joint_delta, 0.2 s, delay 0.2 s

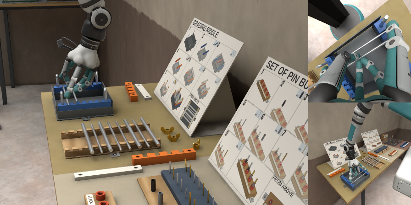R joints -3 55 100 9 47 2, 487 49 66, -37 9 -93, 92 -10 -37, 5, tips 0 -11 147, 95 -31 143, 7 7 146, -6 8 146, -97 -32 141. Torso joints 861. Base. Camera 145 -1547 578, 34 88 -33, 93 -37 -1

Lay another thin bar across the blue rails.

R511512504517484477495t500505497i500500500m496495496r503497498l500500500 B500500500
